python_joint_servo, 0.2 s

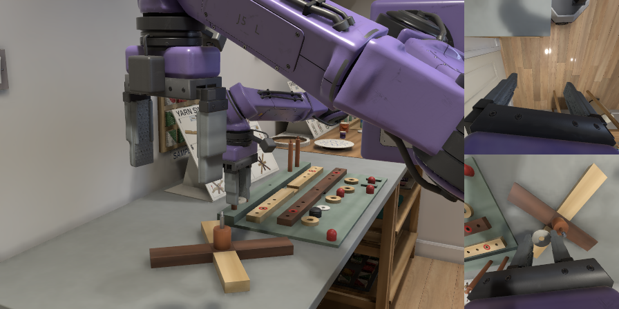R joints 56 21 106 101 -78 -122 122, 428 -14 133, -1 -1 -100, 12 99 -1, 37. L joints 116 120 92 127 25 159 -164, 260 500 354, 0 0 -100, -98 21 0, 94. Torso joints 825. Base. Camera -24 935 490, 43 -87 -24, -90 -44 0
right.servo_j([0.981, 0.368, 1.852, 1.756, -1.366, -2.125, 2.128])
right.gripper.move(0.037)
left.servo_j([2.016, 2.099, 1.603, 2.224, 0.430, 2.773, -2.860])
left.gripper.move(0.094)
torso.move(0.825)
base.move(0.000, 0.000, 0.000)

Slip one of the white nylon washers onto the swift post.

right.servo_j([0.982, 0.215, 1.846, 1.595, -1.429, -2.094, 2.071])
right.gripper.move(0.027)
left.servo_j([2.016, 2.100, 1.603, 2.225, 0.431, 2.775, -2.860])
